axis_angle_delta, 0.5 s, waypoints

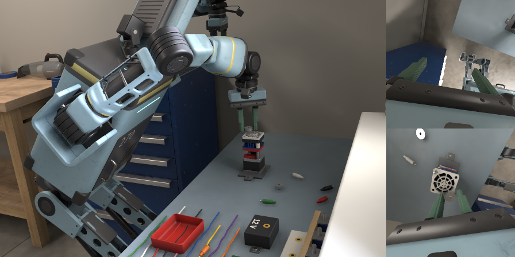R 488 76 146, 0 0 -100, -92 -39 0, 32. L 309 417 342, 0 0 -100, 0 -100 0, 110. Base. Camera 783 -1174 599, -34 88 -33, 94 33 -9

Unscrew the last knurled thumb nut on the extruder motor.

right position: 0.0 0.0 0.0; rotation: 0.00 0.00 1.00 54.4; gripper: 2.0
left position: 0.0 0.0 0.0
base: 0.0 0.0 0.0
